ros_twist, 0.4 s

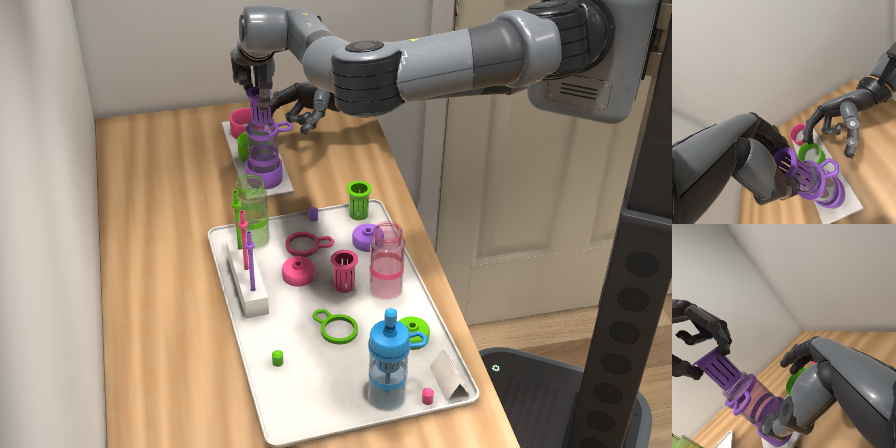R 601 35 101, 24 94 -25, 97 -25 0, 75, tips 17 1 123, 28 93 125, 6 93 125, -13 40 67. L 621 113 201, 0 1 -100, -66 75 0, 33, tips 17 -20 124, 26 -70 125, 6 -69 125, -13 -41 61. Camera -85 1511 1183, 28 -72 -64, -93 -37 0

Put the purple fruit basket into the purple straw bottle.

right_twist: {linear: {x: 0.000, y: 0.000, z: 0.000}, angular: {x: 0.00, y: 0.00, z: 0.00}}
right_gripper: {position: 0.076}
right_thumb: {thumb_x: 0.000, thumb_y: 0.000, thumb_z: 0.000}
right_index: {index_x: 0.000, index_y: 0.000, index_z: 0.000}
right_middle: {middle_x: 0.000, middle_y: 0.000, middle_z: 0.000}
right_ring: {ring_x: 0.000, ring_y: 0.000, ring_z: 0.000}
left_twist: {linear: {x: -0.001, y: -0.001, z: -0.021}, angular: {x: 0.00, y: 0.00, z: 0.00}}
left_gripper: {position: 0.018}
left_thumb: {thumb_x: 0.000, thumb_y: 0.000, thumb_z: 0.000}
left_index: {index_x: 0.000, index_y: 0.000, index_z: 0.000}
left_middle: {middle_x: 0.000, middle_y: 0.000, middle_z: 0.000}
left_ring: {ring_x: 0.000, ring_y: 0.000, ring_z: 0.000}
